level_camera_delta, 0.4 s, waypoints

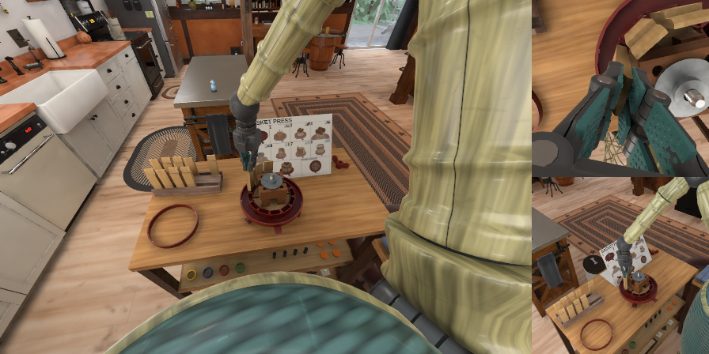R -61 477 523, 0 100 0, 93 0 -36, 8. Base. Camera 705, 0 72 69, 100 0 0

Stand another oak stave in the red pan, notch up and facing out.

R503508500501499499492 B500500500
